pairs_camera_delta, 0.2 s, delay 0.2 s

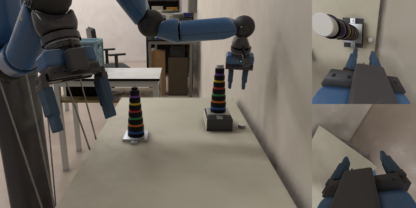R -127 24 566, 29 96 -3, -75 21 -63, 94. L 303 -73 1201, 3 84 53, 98 8 -18, 38. Base. Camera 480, -1 -95 -30

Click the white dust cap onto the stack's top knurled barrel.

R: position x=+0 y=+0 z=+0 | L: position x=+36 y=-3 z=+23 rotation rx=+0.6 ry=-4.6 rz=-3.8 | base forward=+0 left=+0 turn_left=+0.0
